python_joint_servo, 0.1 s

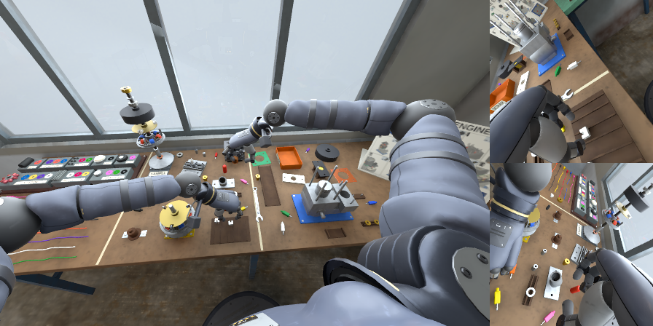R joints 100 60 -104 108 99 -46 -11, 520 -189 972, 0 0 -100, 56 83 0, 20, tips 17 22 106, 17 72 108, 6 43 74, -10 40 66, -21 39 60. L joints 83 14 -108 96 102 -39 -34, 398 -97 835, 0 0 -100, 27 96 0, 19, tips 15 -23 124, 15 -70 125, 6 -43 74, -10 -40 66, -21 -39 59. Torso joints 676. Base. Head -24 45. Camera 124 -33 1390, 65 -29 -71, -41 -91 0
right.servo_j([1.748, 1.039, -1.823, 1.892, 1.733, -0.809, -0.185])
right.gripper.move(0.020)
right.move_thumb(0.017, 0.022, 0.106)
right.move_index(0.017, 0.072, 0.108)
right.move_middle(0.006, 0.043, 0.074)
right.move_ring(-0.010, 0.040, 0.066)
right.move_little(-0.021, 0.039, 0.060)
left.servo_j([1.451, 0.248, -1.880, 1.672, 1.781, -0.676, -0.596])
left.gripper.move(0.019)
left.move_thumb(0.015, -0.023, 0.124)
left.move_index(0.015, -0.070, 0.125)
left.move_middle(0.006, -0.043, 0.074)
left.move_ring(-0.010, -0.040, 0.066)
left.move_little(-0.021, -0.039, 0.059)
torso.move(0.676)
base.move(0.000, 0.000, 0.000)
head.move(-0.420, 0.785)

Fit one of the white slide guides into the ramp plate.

right.servo_j([1.748, 1.039, -1.823, 1.893, 1.733, -0.809, -0.184])
right.gripper.move(0.021)
right.move_index(0.016, 0.072, 0.108)
right.move_ring(-0.010, 0.040, 0.065)
right.move_little(-0.022, 0.039, 0.059)
left.servo_j([1.426, 0.244, -1.889, 1.657, 1.759, -0.660, -0.604])
left.move_thumb(0.015, -0.022, 0.124)
